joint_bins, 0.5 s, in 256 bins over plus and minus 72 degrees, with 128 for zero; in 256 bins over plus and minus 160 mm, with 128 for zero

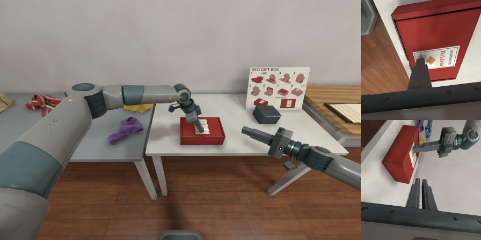R joints 2 76 -27 118 -8 12 -19, 566 -309 963, 68 71 -18, 12 12 98, 6. L joints 85 13 -97 85 -85 57 -20, 629 -114 894, 0 -43 -90, 100 1 0, 0. Torso joints 707. Base. Head 0 43. Camera 137 -2 1436, 73 1 -69, 1 -100 0

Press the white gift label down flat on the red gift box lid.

128 128 128 128 128 128 128 119 136 149 132 144 136 135 123 80 130 128 128 128 128 128
